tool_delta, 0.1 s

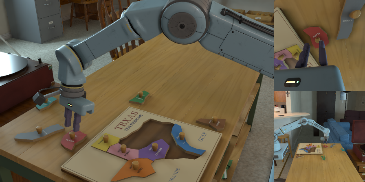R -197 469 690, -14 97 -17, -76 0 65, 27. Base. Camera 530, 0 47 88, 100 0 0

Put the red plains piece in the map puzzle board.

R500503504500498499500 B500500500
